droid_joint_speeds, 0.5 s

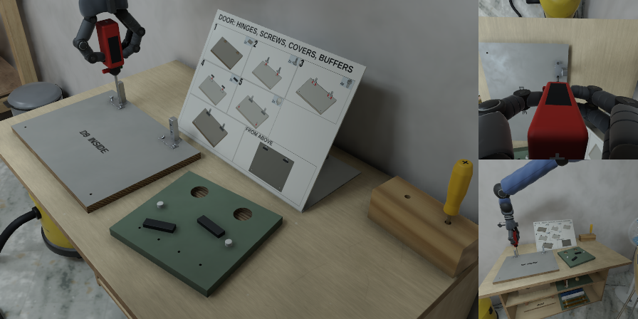R joints 100 1 -127 71 -59 21 -165, 881 80 156, -1 -1 -100, 85 -53 0, 36, tips 0 -31 157, 15 27 159, -15 28 160. Torso joints 875. Base. Camera -70 -589 662, 76 28 -59, 33 -94 -1

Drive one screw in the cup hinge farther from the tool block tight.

[0.00, 0.00, 0.00, 0.00, 0.00, 0.00, 0.00, 0.86, 0.000, 0.000, 0.000, 0.000, 0.000, 0.000, 0.000, 0.000, 0.000, 0.000, 0.000, 0.000, 0.000]
